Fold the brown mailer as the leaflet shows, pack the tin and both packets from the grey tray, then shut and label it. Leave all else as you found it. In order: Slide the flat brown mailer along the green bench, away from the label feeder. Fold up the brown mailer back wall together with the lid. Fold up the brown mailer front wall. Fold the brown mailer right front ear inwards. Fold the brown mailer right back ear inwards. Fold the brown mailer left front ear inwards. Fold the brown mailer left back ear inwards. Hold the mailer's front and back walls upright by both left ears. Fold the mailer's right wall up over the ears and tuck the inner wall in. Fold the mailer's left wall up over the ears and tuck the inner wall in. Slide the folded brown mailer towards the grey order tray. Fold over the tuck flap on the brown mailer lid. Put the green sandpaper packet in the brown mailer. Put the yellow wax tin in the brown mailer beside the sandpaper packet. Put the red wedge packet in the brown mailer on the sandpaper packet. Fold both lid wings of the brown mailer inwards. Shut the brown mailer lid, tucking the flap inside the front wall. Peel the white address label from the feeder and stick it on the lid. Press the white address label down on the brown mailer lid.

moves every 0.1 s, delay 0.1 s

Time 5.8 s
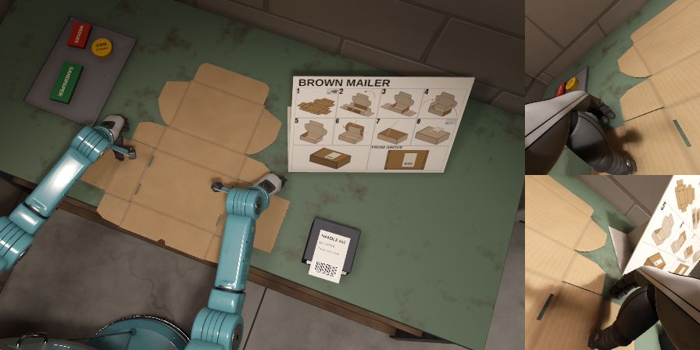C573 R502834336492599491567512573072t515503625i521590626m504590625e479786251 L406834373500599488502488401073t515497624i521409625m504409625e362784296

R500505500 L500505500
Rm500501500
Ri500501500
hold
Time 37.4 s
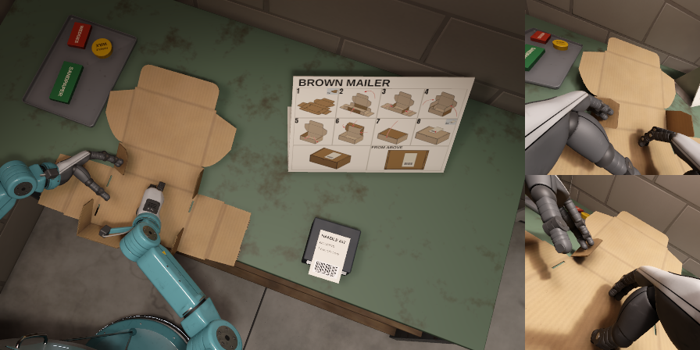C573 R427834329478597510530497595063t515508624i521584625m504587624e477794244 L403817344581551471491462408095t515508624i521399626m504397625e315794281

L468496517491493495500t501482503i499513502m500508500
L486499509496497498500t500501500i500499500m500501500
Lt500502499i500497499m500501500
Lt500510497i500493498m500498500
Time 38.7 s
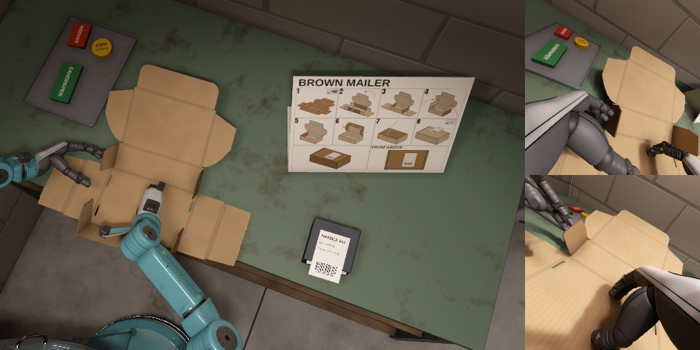C573 R427834329478597510530497595063t515508624i521585625m504587624e477794244 L394814350588538473492455411091t515506624i521400625m504400625e310793280

L503493520504501473500t500502500i500499500m500498500
L509496510505501482500t500504499i500496499m500495500
L516500502505501491500
L523504493503500497500m500497500
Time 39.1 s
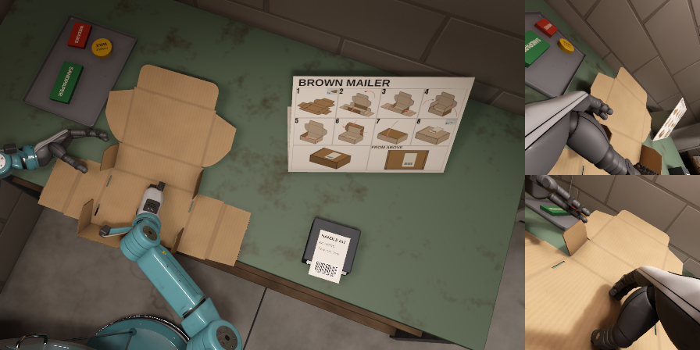C573 R427834329478597510530497595063t515508624i521585625m504587624e477794244 L395810358596504471474466409096t515510624i521397625m504396626e322798280

L525506486502500499500
L513506476
L498504468
L489501465
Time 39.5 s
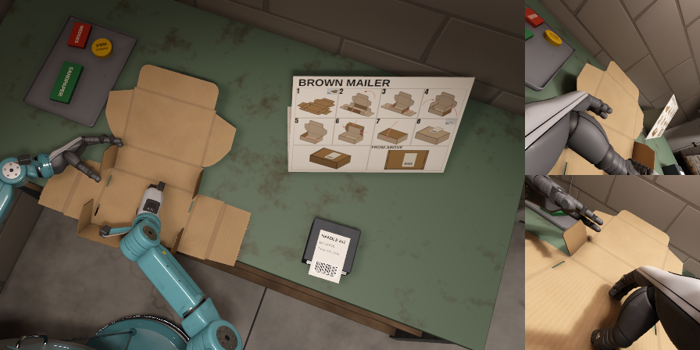C573 R427834329478597510530497595063t515508624i521585625m504587624e477794244 L404811352596502471473471408096t515512623i521394624m504394626e325801276

L489501464500500500500
L490506466500500500500m497501500
L490510469501501500500
L492513477506501499500m496500500
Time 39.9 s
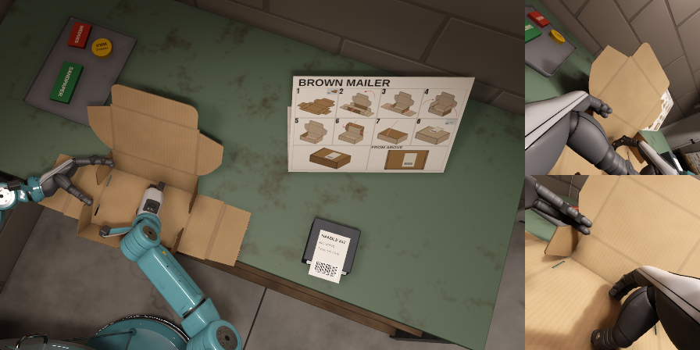C573 R427834329478597510530497595063t515508624i521585625m504587624e477794244 L400811337596503472474473408096t515512623i521394624m507394625e316805263

L495515485510501498500t500498501i500502501m496502500
L498515492512501497500m497503500
L499513497512501497500t500496501i500505501
L500510500509501498500i500505502m499500500
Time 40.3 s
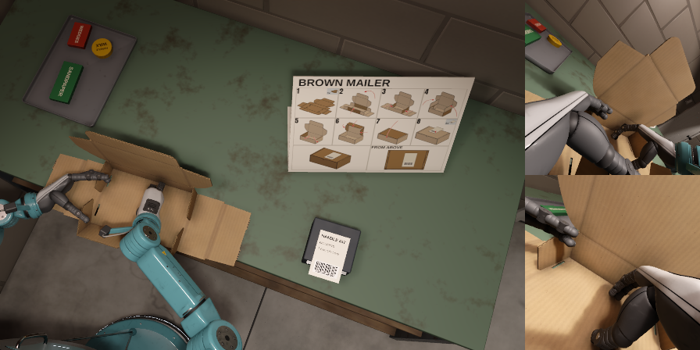C573 R427834329478597510530497595063t515508624i521585625m504587624e477794244 L397816329596504472472486405096t515511623i521395625m504396626e317807254

L500507502504500499500t500486503i500512502m500505500
L500506503501500500500t500471503i500520502m500511500
L500506503t499457501i499528501m500516500
L500506503501501500500t499462497i499524499m499514500
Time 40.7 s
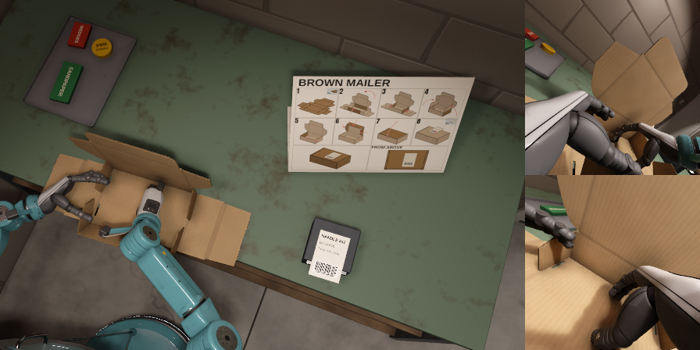C573 R427834329478597510530497595063t515508624i521585625m504587624e477794244 L397817329596505472472496404078t519498627i521409627m505402626e320809253

L501505503t499473493i500517497m499512499
Lt499487493m499511499
L501504502t499499497i500500499m499507499
L501504503500500500500t498512501i500492500m499502500
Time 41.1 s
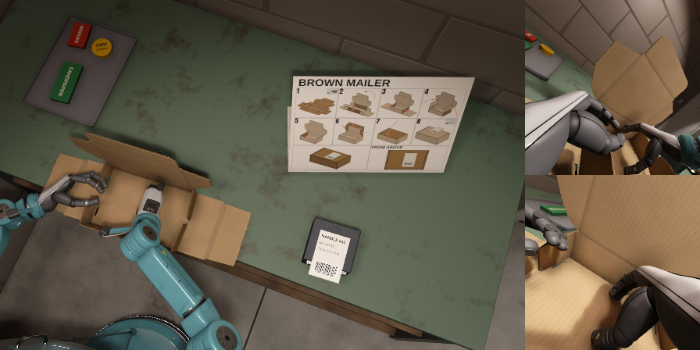C573 R427834329478597510530497595063t515508624i521585625m504587624e477794244 L397818330596505471472498404019t518458622i520434625m506416625e321809253

L501504503t497516503i500494500m499506500
L501505503t496524503i501490500m499502500
L501506503500500500500t496517502i501497500m499506500
L501506503t494520501i501493501m499499501
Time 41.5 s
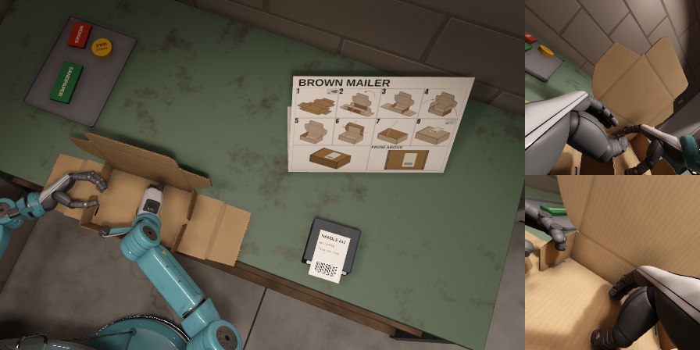C573 R427834329478597510530497595063t515508624i521585625m504587624e477794244 L397818331596505472472499404032t519471623i521427625m505421625e322809254

L501507503501501500500t493513500i500499500m498502501
Lt491516499i500494500m498495501
L501509502502500499500t490510499i500499500m498498500
L501510502503500499500t489507499m499497500
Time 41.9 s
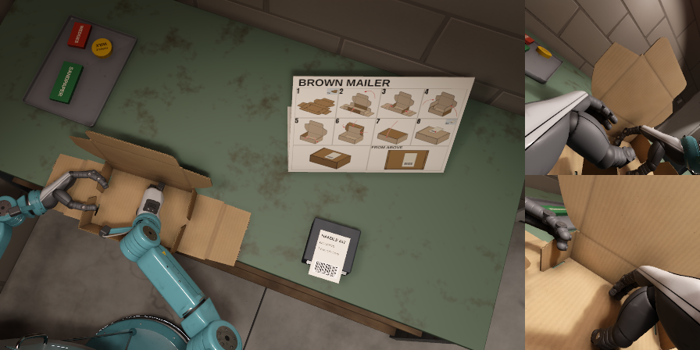C573 R427834329478597510530497595063t515508624i521585625m504587625e477794244 L398818332596506471471500404050t521487624i521422625m504423626e323809255

L501511503503500500500t491501500i500503500m499501500
L500512503503501500500t492495500i500503500m500501500
L500513502504501499500t493494500i500505500m500504500
L500514502504501499500t492495500
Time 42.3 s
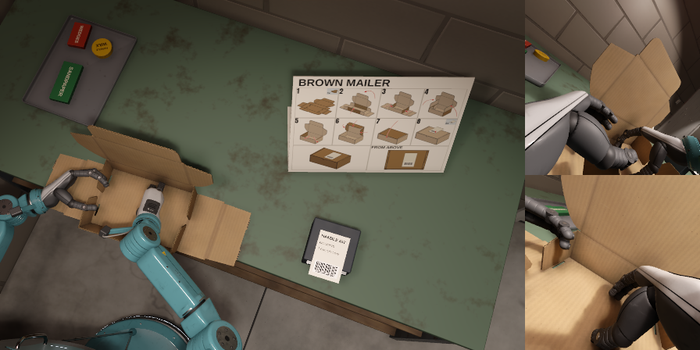C573 R427834329478597510530496595063t515509624i521585625m504588625e477794244 L398818333596506472471505404049t523487625i521422625m505424625e325809256

L501514503504500499500t491496500i500505500m499504500
L501514502504500499500t491501500i500501500m499500500
L501512503504500499500t494486497i499510498m498504499
Lt496474492i499519495m499508498
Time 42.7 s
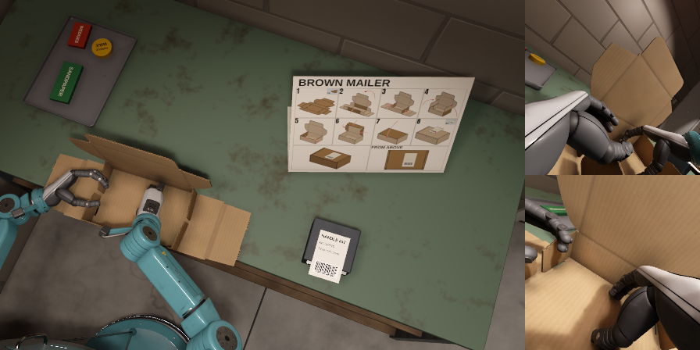C573 R427834329478597510530497595063t515509624i521585625m504588625e477794244 L398820334596507472471512405033t522477624i521427625m506431625e327809257

Lt496476492i499519495
Lt497491497i500507498m498503499
Lt496506503i500496502m498500500
Lt496511504i501493502m498498500
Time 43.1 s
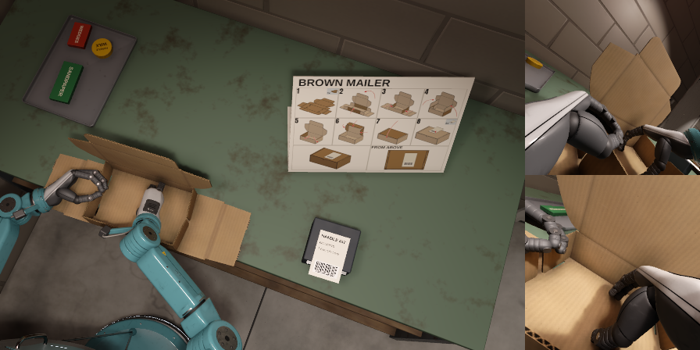C573 R427834329478597510530497595063t515509624i521585625m504588625e477794243 L399820334596507472471516406001t520455618i520444622m506435624e329810258

L502510501t496514504i501492502m498497501
L506511500498500501500t496513503i500493502
R500515497 L509512498499500501500t495512503i500495501m498497501
R500513498 L511513497499501501500t495511502i500497501m498497501
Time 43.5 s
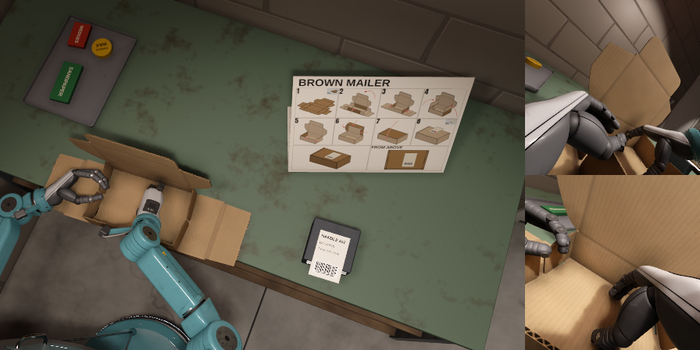C573 R427834329478597510530496595063t515509624i521585625m504588625e477794243 L400820334596507472471516406014t521463622i521435624m506433624e329810258

R499504498499499500500 L509513497499501501500t494510502i500498501
R498490499499497500500 L505513498t493509501i500498500
R501471501499490501500 Lm498500500
R507454502499478501500t500499500m500499500 L501512498i500499500
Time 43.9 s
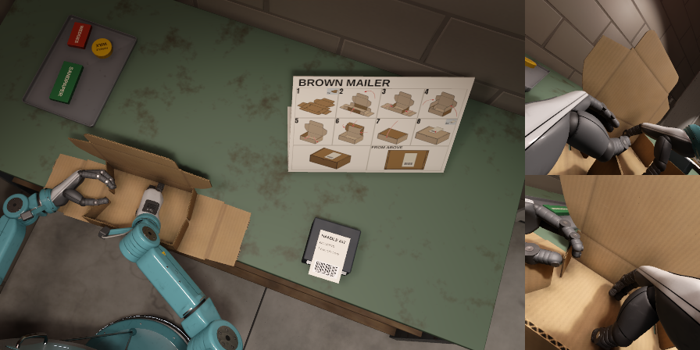C573 R427833328478597509528497596061t515509624i521585625m504586625e477794244 L403820334595509472470518406024t523470623i521431625m506430625e331810258

R513457499500470500500
R517469496503467500500 L500513499498500500500t492506501
R522482491507467501500e540481488
R529491487510468502500
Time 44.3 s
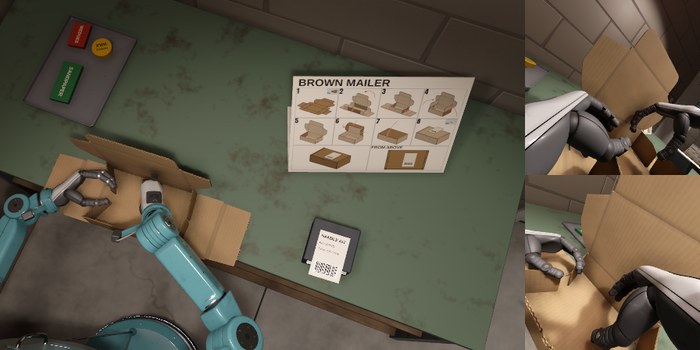C573 R431817327477597502490496599061t515509624i521585625m504585625e489785246 L403820334595509472470518406026t524470623i521430625m506429625e331810258

R534496482512469504500
R537497479514469505500
R540498475516470506500
R542499472517471507500
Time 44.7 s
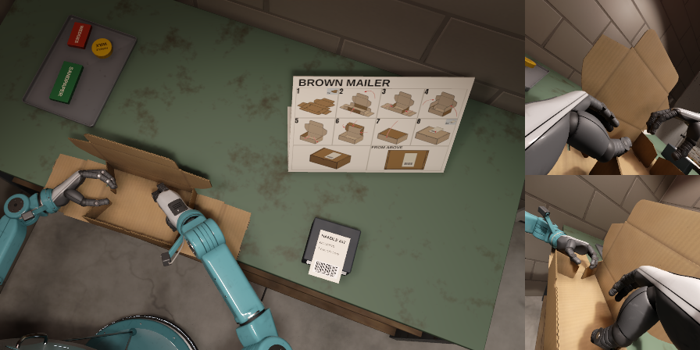C573 R444814320471595506448479583062t515509624i521585625m504585625e506779235 L403820334596509472471518406027t524471624i521430625m506429625e331810258

R541500468517475507500
R538500464517479508500
R532504459514487508500t500501500i500499500m500499500
R522510454511495508500
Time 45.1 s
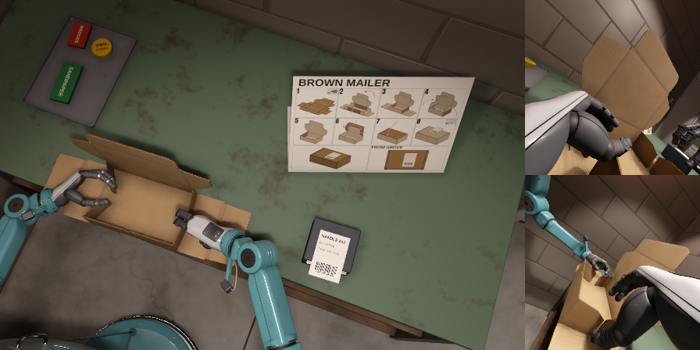C573 R460812307458589517427455551062t515509624i521585625m504585625e513781220 L403821334596509472471518406027t524471624i521430625m506429625e331810258

R513519449508502508500
R508528446507505508500
R506537450507507508500
R506545460507508508500
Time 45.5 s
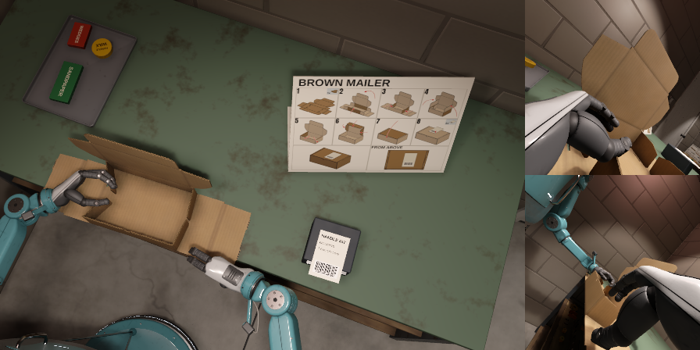C573 R467819286448580529432440543060t515509624i521584625m504585625e514784195 L403821334596509472471518406027t524471624i521430625m506429625e331810258

R507552475507507508500e473524476
R508559490507507507500e468531498
R508560501506506506500e467532517
R506556506504504504500e471527530
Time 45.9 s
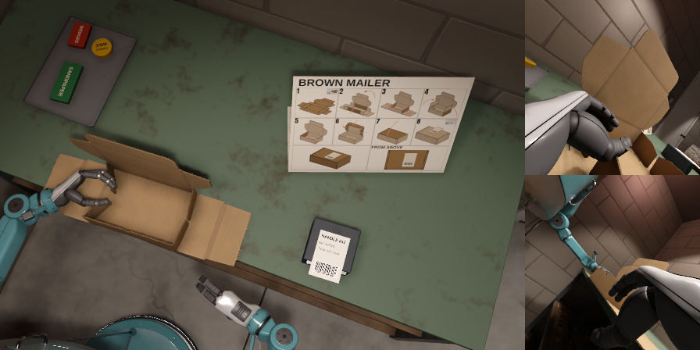C573 R470839275443570544445428543060t515509624i521584625m504584625e504793184 L403821334596509472471518406027t524471624i521430625m506429625e331810258

R506547513e479519540
R507538521e485512548
R508524528e491504551
R510511532e495497550
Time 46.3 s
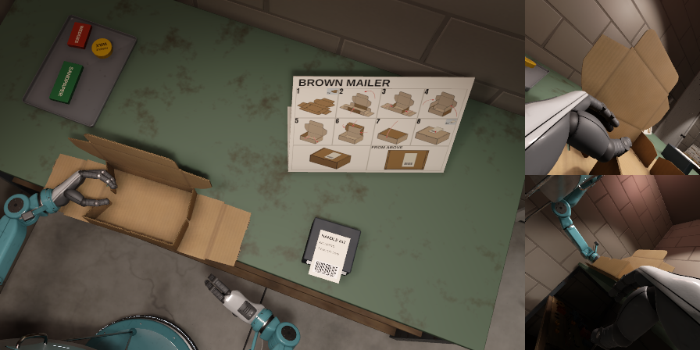C573 R472859280442565549450424541060t515509624i521584625m504584625e493802200 L403821334596509472471518406027t524471624i521430625m506429625e331810258

R509499527e499495533
R506488517e505496506
R503486508e507498491
Re504500492
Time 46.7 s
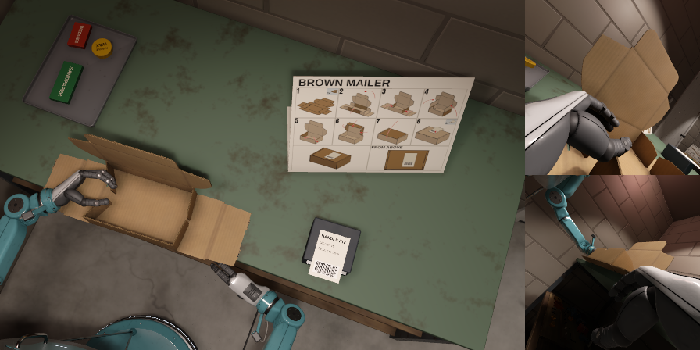C573 R475859290442566548449425542060t515509624i521584625m504584625e493801213 L403821334596509472471518406027t524471624i521430625m506429625e331810258

hold
hold
hold
R505485499499500504500
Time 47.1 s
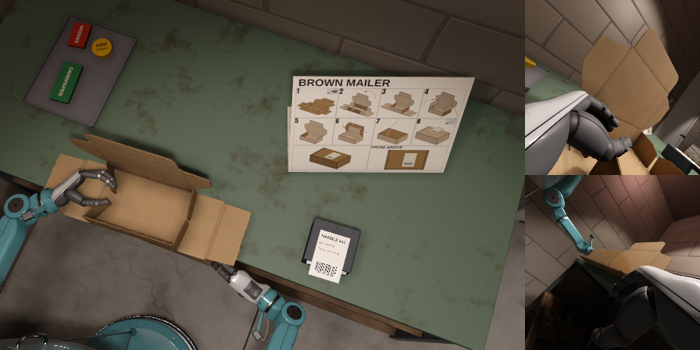C573 R476857291442566548449425542060t515509624i521584625m504584625e494801211 L403821334596509472471518406027t524471624i521430625m506429625e331810258

R510471498497499507500
R511465498497498507500
R507466500499498504500m500501500e516491484
R503465503503498499500e516490483
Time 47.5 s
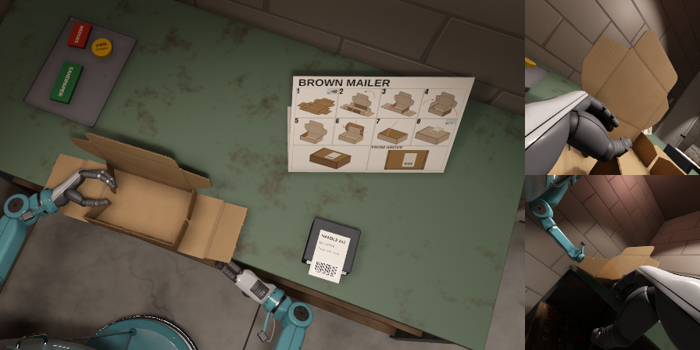C573 R479845290437563545454423544060t515509624i521584625m504584625e498799207 L403820334596509472471518406028t524472624i521430625m506428625e331810258

R499466507507498494500e513491486
R496467513513497487500
R495467519517496481500m500502500
R494469523519496478500
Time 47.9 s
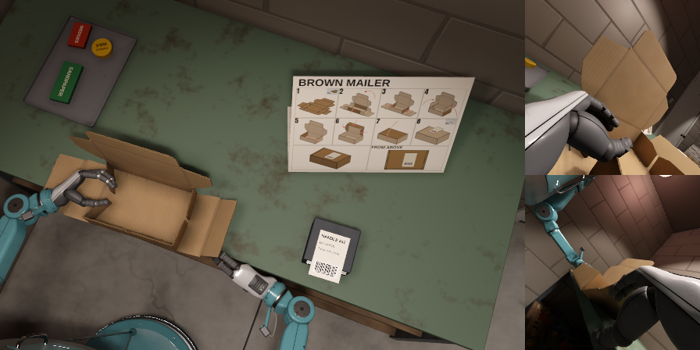C573 R478831293443564551443424531060t515509624i521584625m504584625e503795201 L403821333596509472471518406028t524472624i521430625m506429625e331810258

R492471525518497479500
R490475525513500483500
R488477525507504488500
R483480524502506490500e509491507
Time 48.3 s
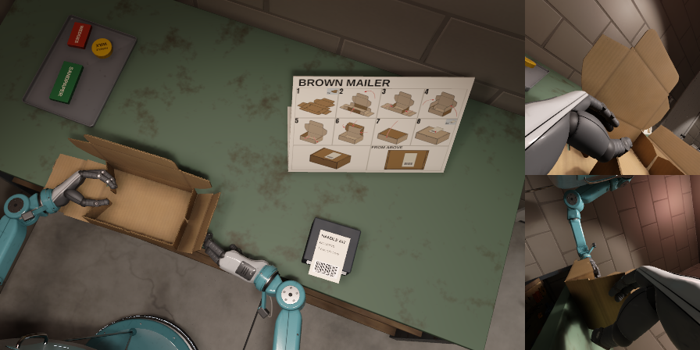C573 R476819304460565565423438515060t515510624i521584625m504584625e506793203 L403821333596509472471518406028t524472624i521430625m506429625e331810258

R477481524499506490500
R473483524498506491500
R471486525498506492500m501501500
R471493527499505494500
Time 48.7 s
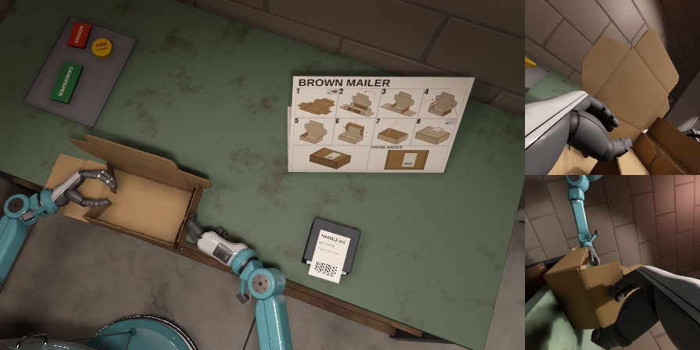C573 R466811313476570567416450522060t515510624i521584625m504585625e510789207 L403821333596509472471518406028t524472624i521430625m506429625e331810258

R473500528500504495500i500501500
R474506526501502496500i500502500m499500500
R475512524501501496500t500502500i500501500m499497500
R477520520500501495500
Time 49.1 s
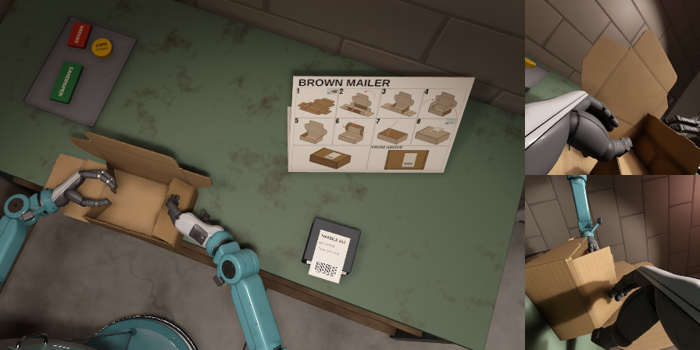C573 R456811324484571569414455526059t515510624i521581625m504585625e508788218 L403821333596509472471518406028t524472624i521430625m506428625e331810258

R480526515498500493500t500503500i501500500
R487531510494499489500t500503500i501498500
R494532507490499485500t501510500i500493500m500497500
R498526505489499484500t502523497i500485498m500493499
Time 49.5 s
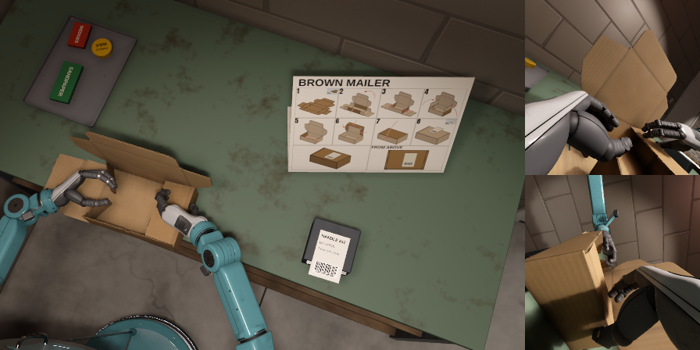C573 R449821329493575565409468527055t514512624i521580625m504582625e501790227 L403821333596509472471518406028t524472624i521430625m506428625e331810258

R499520503489499486500t502523497i500485498
R500515502490499489500t504525495i500486497m500492498
R500513503492499491500t505524495i500487498m500493499
R499513503492499493500t506524494i500488498m500493499
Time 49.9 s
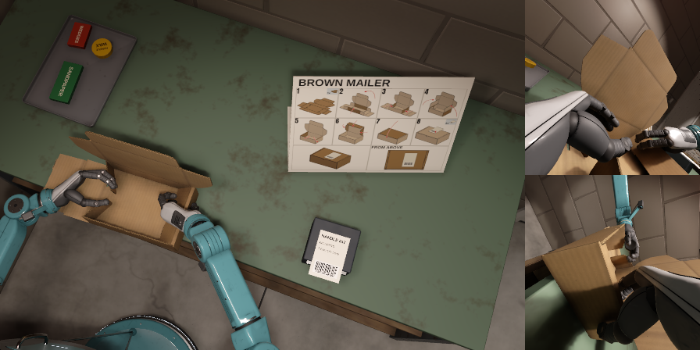C573 R450828329508584554405490529035t512521623i521568624m504574624e500787234 L403820333596509472471518406028t524472624i521430625m506428625e331810258

R498514503492499493500t506524494i500489498m500494499
R497514503492499494500t507525493i500491498m500495499
R496513503493500495500t506526492i500493498m500495499
R496510502t506526492i500494498m500495499
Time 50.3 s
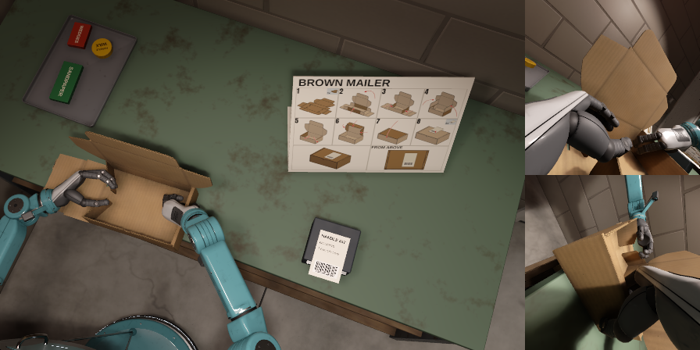C573 R452831330517587546405503530019t513528622i521557622m504567623e498785239 L403820333596509472471518406028t524472624i521430625m506428625e331810258

R497507501498499502500t505524493i499493498m500496500
R498506500500499506500t505524492i499492498m500495500
R499505500501499508500t505525491i499491497m500495499
R499504500501499509500t506526490i500490497m500494499
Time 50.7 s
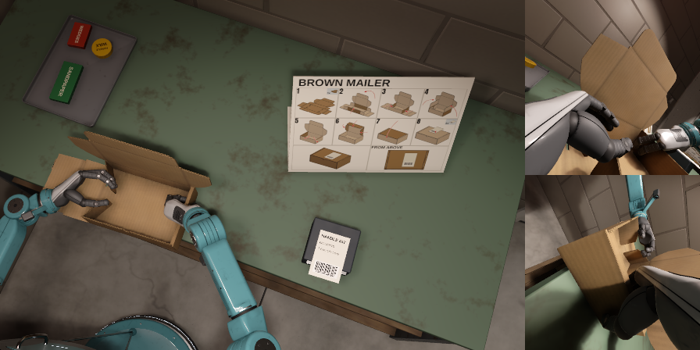C573 R453832330515588545405501530008t512534622i520553621m504561622e497785239 L403820333596509472471518406029t524473624i521430625m506428625e331810258

R499504500501499509500t506527489i500488495m500495499
R499504500502499508500t506527489i500486494m500496499
R499505500502499507500t506528488i499484492m500496499
R499504501501500507500i499483492
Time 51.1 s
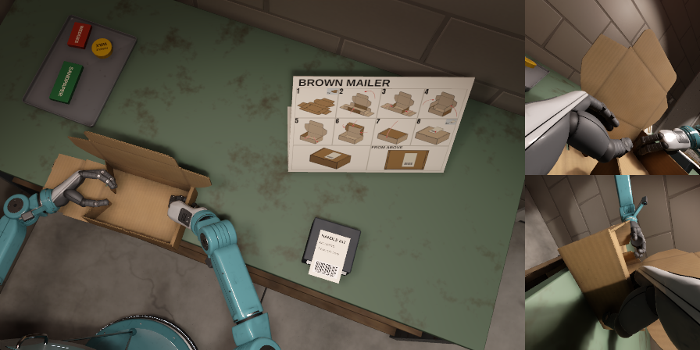C573 R454832329506587548405490529004t512537622i520555623m504557622e499786236 L403820333596509472471518406029t524473624i521430625m506428625e331810258

R499504501501500506500t507528487i500481491m501495498
R499504501500500504500t508529486
R498505500499499502500i495481490m501494497
Rt507530485i496480489
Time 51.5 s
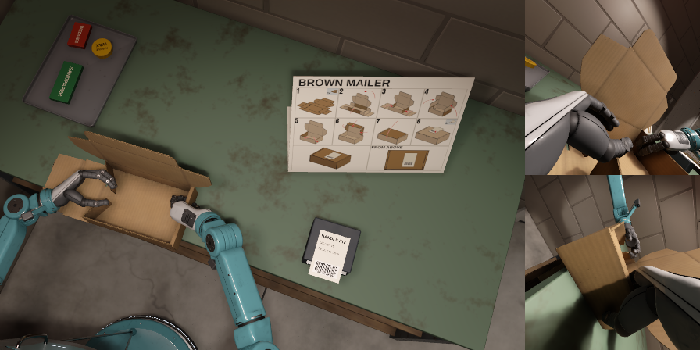C573 R454832329501587550406484529003t513538622i523554623m505557622e499787234 L403820333596509472471518406029t524473624i521430625m506428625e331810258

hold
R498505501500499501500
hold
hold
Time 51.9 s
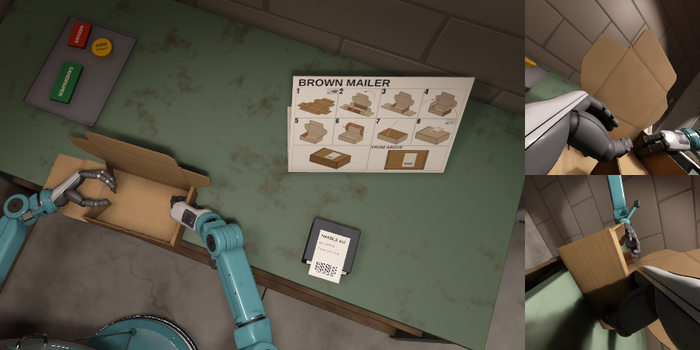C573 R454832329500587550406483529003t512538622i521555623m505557622e499787234 L403820333596509472471518406029t524473624i521430625m506428625e331810258

R498506499509501492500t507527488i499482491m500495498 L493501502
R497508498519502485500t507520492i499486494m500497499 L484491504t492504501m499502500
R498508497520502485500t506514495i500490495m499499499 L471487505t493505500i500499500m499500500
R499508497515502489500t507511497i502492497m499500500 L463487506t497504500i500498500m499499500
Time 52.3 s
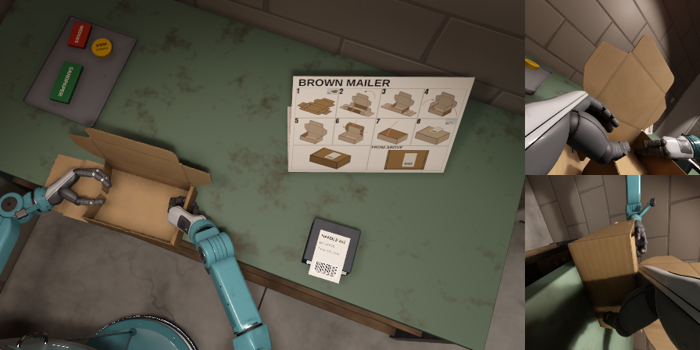C573 R454832330514574566405492529004t512537622i520555623m505558623e500791228 L397817334595509472470516406031t517476624i521430625m505429625e326810257

R500513498t506509497i500494497m500501500 L458492505500500500500t498507500i500493500m499494500
R501518498503500497500t504508498i500494498m500502501 L457498501503500501500
R502520497t502508498i500497500m500502501 L459505488512501504500e477495488
R502522497t502508498i500498500m500502501 L462511474520501508500i500499500
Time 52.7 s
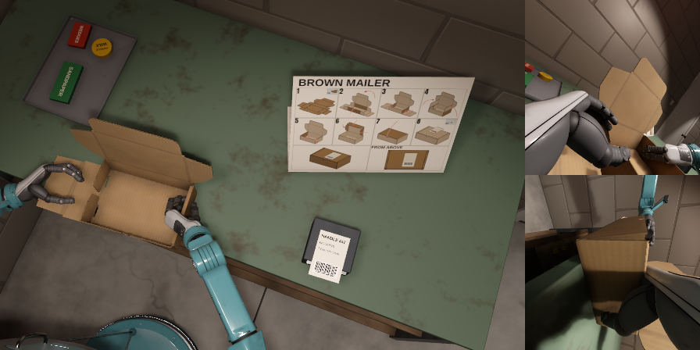C573 R453832330517569570405494530007t514536623i521555623m504559623e498792227 L381815335595511472470519406043t515482624i521424625m504424625e319808257

Rt502507498 L466516466527501512500t500504500i500497500m500497500
R503521497502499498500 L470519463531501513500m500497500
Rt503506498i499499499m500501500 L475521465532501514500
L478523469532501514500i500498500m500498500
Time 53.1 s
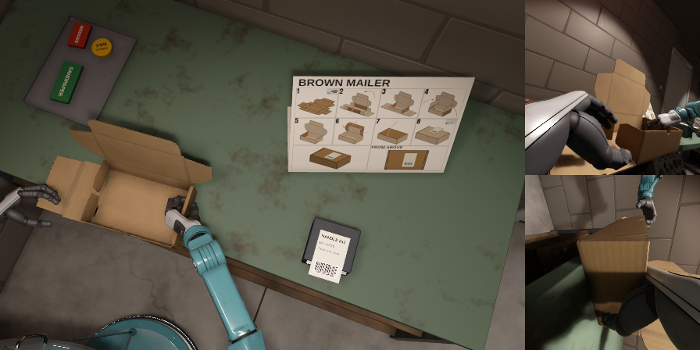C573 R453833330517571569405494530008t512535623i521555624m504560624e498792227 L367823320591537481464549421049t515485624i521421625m504421625e312807244

Rt504508498i500497499m500499500 L480527479533502514500t500503500i500497500m500497500
L482532488533502514500
L485537495532502514500
Rt503507498 L488542498531501514500t500502500i500498500m500498500
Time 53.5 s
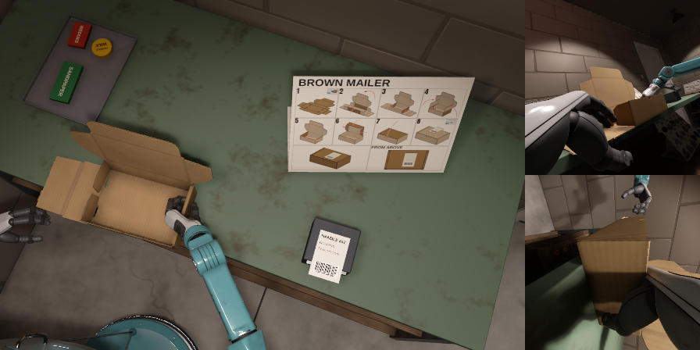C573 R453833330517571569405494530007t512536623i521555624m504560624e498792227 L358836312581559504450571451055t515488624i521419625m504418625e312807235

L491546501526501512500t500503500i500497500m500497500
L495548504520501509500
L501543514511501505500
L507535524
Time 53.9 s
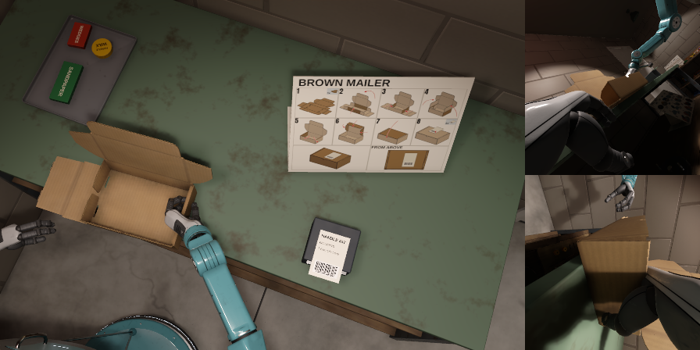C573 R453833330517571569405494530007t512536623i521556624m504560624e498792227 L354855314572565524439576477060t515490624i521416625m504416625e317809239

L509520531
L510507532
L507493524
L504485514
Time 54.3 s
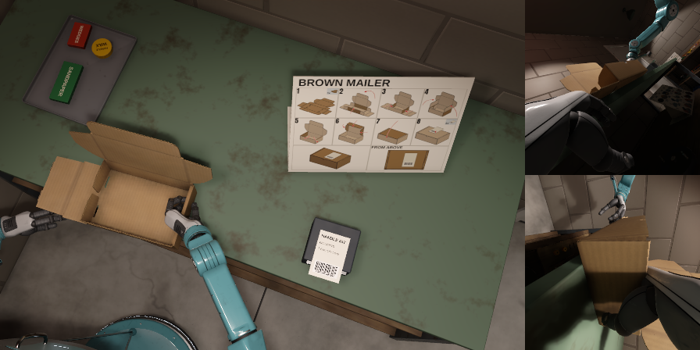C573 R453833330517571569405494530007t512536623i521555624m504560624e498792227 L358861326572565525439576479060t515491624i521416625m504416625e321808256

L502488506
hold
hold
hold
L496486502497498497500
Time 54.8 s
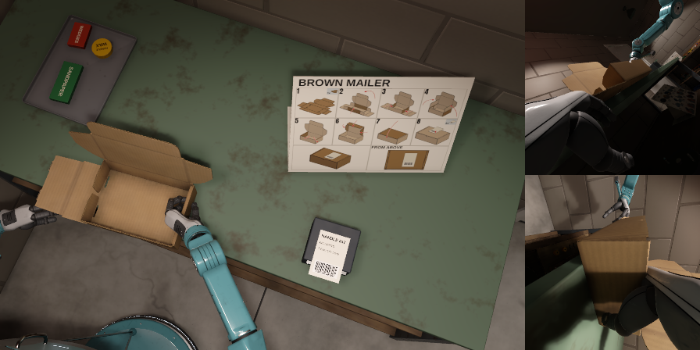C573 R453833330517571569405494530007t512536623i521555624m504560624e498792227 L358857328571566525438575478060t515491624i521416625m504416625e320808256

L491472502495497495500
L491465501495498495500
L495465501498499497500e489498485
L500465503503501500500e489497488
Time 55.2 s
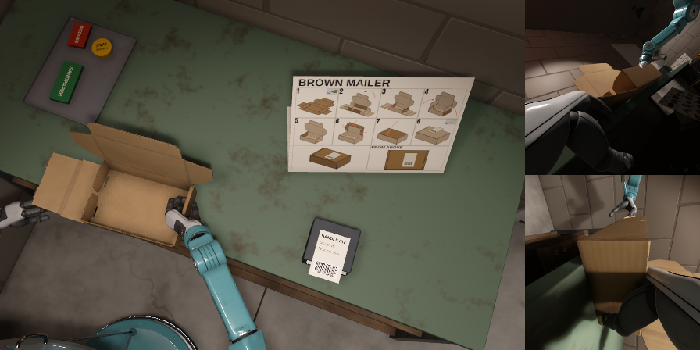C573 R453833330517571569405494529007t512536623i521556624m504560624e498792227 L356847328574563524443577473060t515491624i521416625m504416625e318808251

L504466505509503503500
L508466508517506508500
L512466511524508512500m501499500
L516468513526509514500
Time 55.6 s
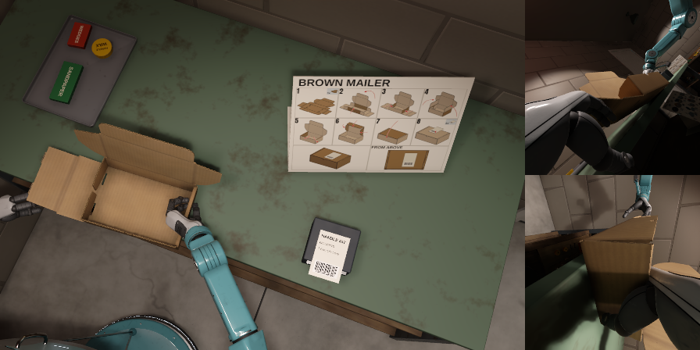C573 R454834330517570569404494529008t512535623i521556624m504560624e499792227 L357831330571564530436576489060t515491624i521416625m504416625e314807248

L518470514525508514500
L520474513518506512500
L522477511511503510500
L527479509506501509500
